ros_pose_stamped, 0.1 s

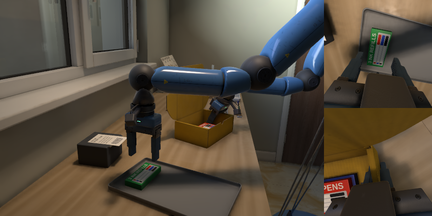R 540 -1 25, 44 -6 -89, -14 -99 0, 14. L 539 550 85, 0 0 -100, -100 -8 0, 68. Base. Camera 139 1096 414, 51 -82 -27, -85 -53 1
right_pose: {position: {x: 0.5403, y: -0.0013, z: 0.0247}, orientation: {x: 0.971, y: -0.070, z: 0.230, w: 0.014}}
right_gripper: {position: 0.0137}
left_pose: {position: {x: 0.5389, y: 0.5502, z: 0.0854}, orientation: {x: -0.735, y: 0.678, z: 0.002, w: 0.001}}
left_gripper: {position: 0.0684}
base: {forward: 0.0000, left: 0.0000, turn_left: 0.000}

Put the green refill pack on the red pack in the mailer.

right_pose: {position: {x: 0.5399, y: -0.0018, z: 0.0178}, orientation: {x: 0.968, y: -0.072, z: 0.240, w: 0.017}}
right_gripper: {position: 0.0097}
left_pose: {position: {x: 0.5410, y: 0.5493, z: 0.0842}, orientation: {x: -0.735, y: 0.678, z: 0.002, w: 0.000}}
base: {forward: 0.0000, left: -0.0002, turn_left: 0.000}
